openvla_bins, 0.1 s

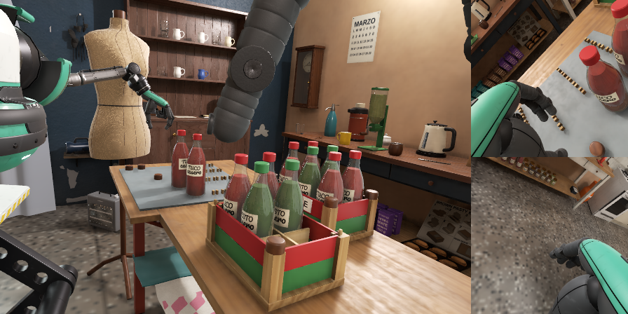R 57 -13 120, -7 97 21, 100 7 -3, 96, tips 15 -12 123, 21 106 124, 4 106 125, -13 107 122, -28 104 102. L -299 -122 1186, -6 98 20, -97 -1 -25, 45, tips 15 -17 124, 24 -77 126, 7 -77 126, -10 -40 66, -22 -40 59. Base. Camera 368, 6 -98 -21

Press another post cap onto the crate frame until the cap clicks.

128 128 128 128 128 128 255 128 128 128 128 128 128 128 128 128 128 128 128 128 128 128 127 143 131 128 128 128 121 128 128 128 128 128 128 128 128 128 128 128 128 128 128 128 128 128 128
